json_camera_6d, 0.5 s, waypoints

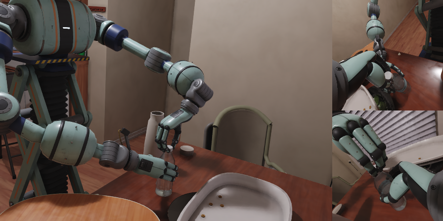R 0 196 992, 39 29 87, 86 21 -46, 51, tips 16 13 124, 21 79 125, 4 80 125, -12 78 121. L 6 121 975, -9 96 27, 85 -7 52, 24, tips 15 -28 124, 21 -66 125, 4 -67 125, -12 -61 122. Camera 1306, 9 -96 -28
{"right": {"position": [0.000, 0.196, 0.992], "rotation": [0.314, -0.935, 0.168, 0.864, 0.208, -0.459], "gripper": 0.051, "thumb": [0.016, 0.013, 0.124], "index": [0.021, 0.079, 0.125], "middle": [0.004, 0.080, 0.125], "ring": [-0.012, 0.078, 0.121]}, "left": {"position": [0.006, 0.121, 0.975], "rotation": [-0.512, -0.279, 0.813, 0.854, -0.067, 0.515], "gripper": 0.024, "thumb": [0.015, -0.028, 0.124], "index": [0.021, -0.066, 0.125], "middle": [0.004, -0.067, 0.125], "ring": [-0.012, -0.061, 0.122]}}

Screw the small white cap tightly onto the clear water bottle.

{"right": {"position": [0.000, 0.195, 0.992], "rotation": [0.311, -0.935, 0.169, 0.864, 0.205, -0.460], "gripper": 0.036, "thumb": [0.013, 0.026, 0.123], "index": [0.021, 0.071, 0.124], "middle": [0.005, 0.075, 0.124], "ring": [-0.012, 0.076, 0.121]}, "left": {"position": [0.008, 0.123, 0.976], "rotation": [-0.437, -0.291, 0.851, 0.896, -0.053, 0.442], "gripper": 0.009, "thumb": [0.014, -0.040, 0.121], "index": [0.021, -0.058, 0.124], "middle": [0.005, -0.062, 0.124], "ring": [-0.012, -0.061, 0.122]}}
